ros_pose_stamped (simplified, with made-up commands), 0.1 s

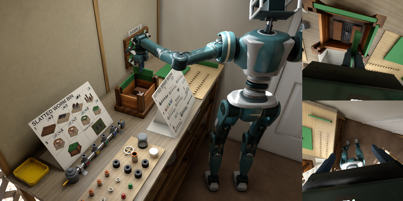R 404 -103 1332, 0 0 -100, 0 -100 0, 110. L 89 708 1099, 0 -2 -100, 90 -44 1, 11. Base. Camera -1241 632 1835, 80 1 -59, 1 -100 -1
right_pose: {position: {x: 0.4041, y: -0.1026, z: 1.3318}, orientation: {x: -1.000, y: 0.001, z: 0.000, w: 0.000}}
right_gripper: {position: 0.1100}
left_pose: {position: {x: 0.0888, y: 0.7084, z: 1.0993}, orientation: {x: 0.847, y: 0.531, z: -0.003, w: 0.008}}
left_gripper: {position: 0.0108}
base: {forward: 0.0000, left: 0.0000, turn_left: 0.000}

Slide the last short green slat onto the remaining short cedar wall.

right_pose: {position: {x: 0.4041, y: -0.1030, z: 1.3319}, orientation: {x: -1.000, y: 0.001, z: 0.000, w: 0.000}}
left_pose: {position: {x: 0.0487, y: 0.7381, z: 1.1053}, orientation: {x: 0.845, y: 0.535, z: -0.003, w: 0.002}}
left_gripper: {position: 0.0000}
